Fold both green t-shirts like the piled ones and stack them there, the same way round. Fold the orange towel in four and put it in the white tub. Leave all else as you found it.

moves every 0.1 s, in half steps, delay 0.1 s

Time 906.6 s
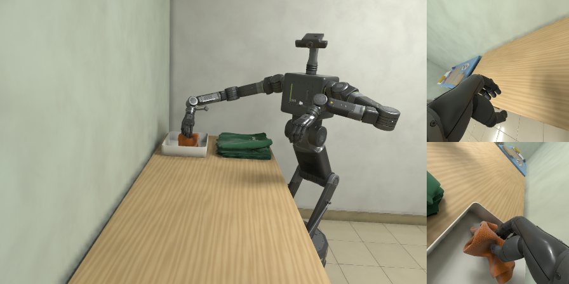C516 R470641752494600501495501400010t520537624i523564627m503562626r487555622l472556609e538577808 L606604624489599491578514561040t514481624i521426625m504425625r487425622l472423610e704570612

R498528542503500497500
R498528542505500498500r500498500
R499528538t501537480i496474489l501499500
R501526534503500497500
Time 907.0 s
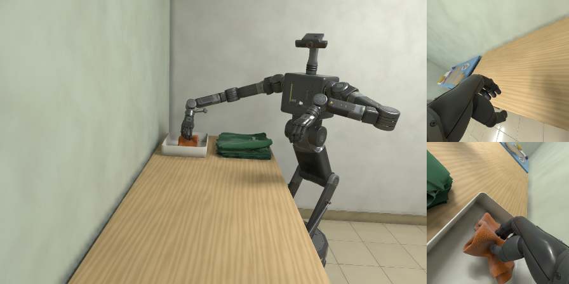C516 R469647761496600504495503400010t520537624i523563627m504561626r487555622l472556609e539579807 L606604624489599491578514561040t514481624i521426625m504425625r487425622l472423610e704570612

R501526534
R500526532t498538480i489478491m501488495l500499500
R501528532503498499500
R502526530i490477490r501499500
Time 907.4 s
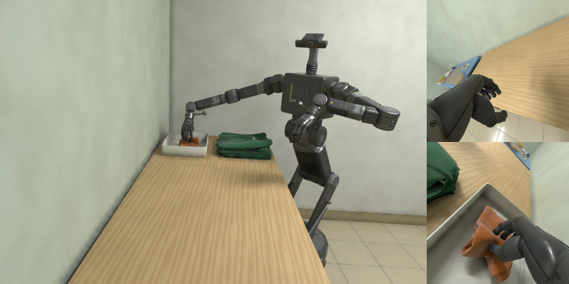C516 R469653768498600505495504400009t521537624i528562627m504560626r487554622l473555609e539581806 L606604624489599491578514561040t514481624i521426625m504425625r487425622l472423610e704570612

R502516520i494474489
R501504509
Ri495473489r500499500
hold
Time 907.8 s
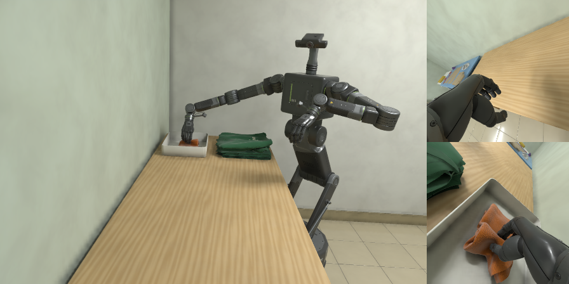C516 R469657772498600505496505400007t520539624i516563626m504559625r488553622l473554609e539583804 L606604624489599491578514561040t514481624i521426625m504425625r487425622l472423610e704570612

hold
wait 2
R501498498
hold
hold
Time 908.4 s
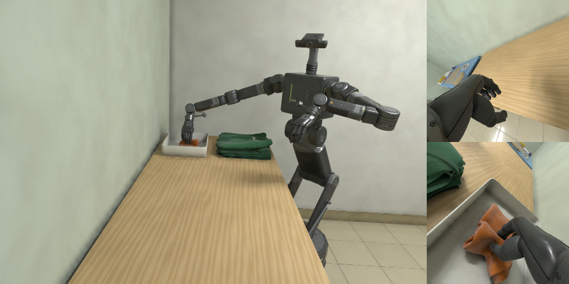C516 R469657772498600505496505400007t521539624i518563626m504559626r488553622l473554609e539583804 L606604624489599491578514561040t514481624i521426625m504425625r487425622l472423610e704570612

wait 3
R502502507
R502508513i502475490
R502506513t498528487i502477492m500491496r500501500l500501500
R501502509t495510496i503487496m500497498r500505500l500505500
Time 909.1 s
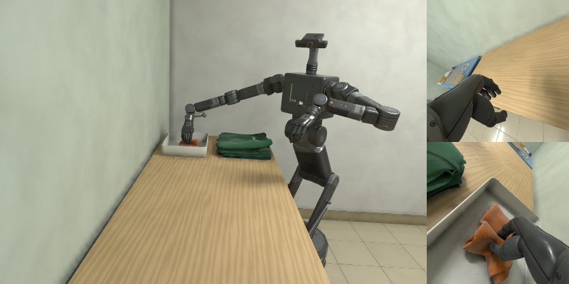C516 R469657773498600505496505400007t521539624i518563626m504559626r488553622l473554609e539583803 L606604624489599491578514561040t514481624i521426625m504425625r487425622l472423610e704570612

R502498507t494497500i503496498m500501499r500507500l500506500
R502498507t493496500i502496498l500506500
R501498509t492494500i501500499m500504500r500507500l500507500
R502498507t493497500i501499499m500502500r500504500l500505500
